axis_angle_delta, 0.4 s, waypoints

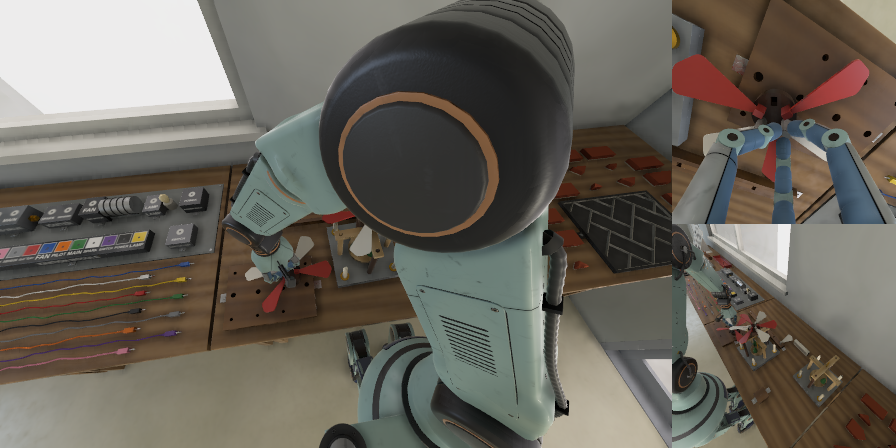R 269 318 80, -1 0 -100, 4 100 0, 10, tips 0 -11 145, 12 6 147, -12 6 147. Base. Camera 42 200 671, 50 -7 -86, -15 -99 0

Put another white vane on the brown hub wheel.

position: 0.0 0.4 1.2; rotation: 0.05 -0.47 -0.88 1.5; gripper: 1.2; thumb: 0.0 -0.2 0.1; index: 0.1 0.1 0.0; middle: -0.1 0.1 0.0
base: 0.0 0.0 0.0
